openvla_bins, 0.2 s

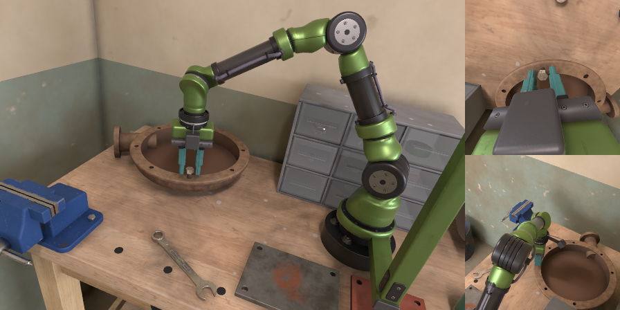R -107 32 770, -13 86 50, -99 -6 -16, 29. Camera 542, 13 -86 -50

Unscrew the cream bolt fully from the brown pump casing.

128 128 128 116 205 172 78
